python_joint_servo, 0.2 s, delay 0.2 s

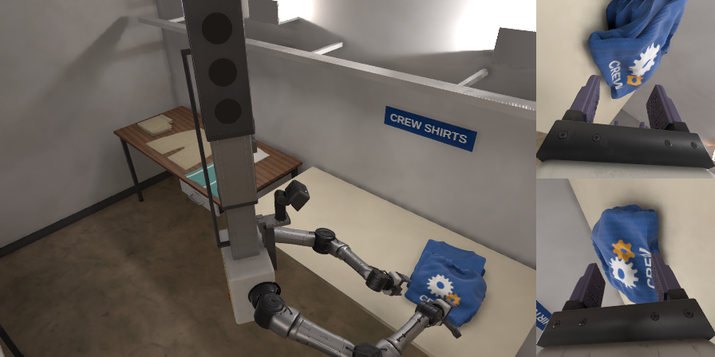R joints 72 44 -69 71 68 -39 -82, 761 -319 130, 77 27 -57, -54 -19 -82, 63. L joints 77 -10 -82 65 19 -84 -8, 658 -146 131, 81 10 -57, 57 7 82, 64. Torso joints 242. Base. Camera -113 -1171 1529, 16 82 -55, 97 -24 -7
right.servo_j([1.251, 0.766, -1.205, 1.242, 1.188, -0.672, -1.424])
right.gripper.move(0.063)
left.servo_j([1.338, -0.171, -1.436, 1.131, 0.340, -1.466, -0.143])
left.gripper.move(0.064)
torso.move(0.242)
base.move(0.000, 0.000, 0.000)

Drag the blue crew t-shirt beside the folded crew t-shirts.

right.servo_j([1.255, 0.766, -1.204, 1.243, 1.190, -0.677, -1.424])
left.servo_j([1.344, -0.171, -1.433, 1.132, 0.344, -1.467, -0.147])
torso.move(0.205)
